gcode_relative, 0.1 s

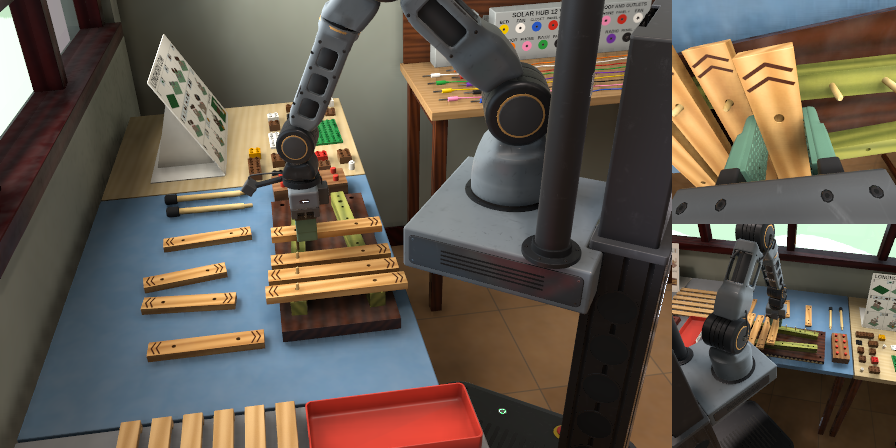R 408 152 103, -1 0 -100, 60 -80 0, 35. Base. Camera -252 1102 805, 45 -73 -52, -86 -50 -5

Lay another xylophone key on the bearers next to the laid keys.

G91 G1 X-0.4 Y0.2 Z-1.6 A0.0 B0.0 C0.0 S24.9
